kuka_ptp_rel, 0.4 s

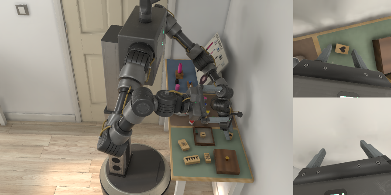R joints -9 65 69 128 -67 7 -59, 436 -498 615, 93 35 -12, 28 -87 -40, 110. L joints 54 -8 -83 47 -43 -43 -76, 593 -65 32, 40 -11 -91, -27 -96 0, 64. Torso joints 909. Base. Camera 315 -1300 1285, -14 75 -65, 98 21 3

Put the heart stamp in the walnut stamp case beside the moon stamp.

L: PTP_REL {A1 0.00, A2 -0.04, A3 -0.02, A4 -0.16, A5 0.04, A6 0.08, A7 -0.08}
L: GRIP(23.5)
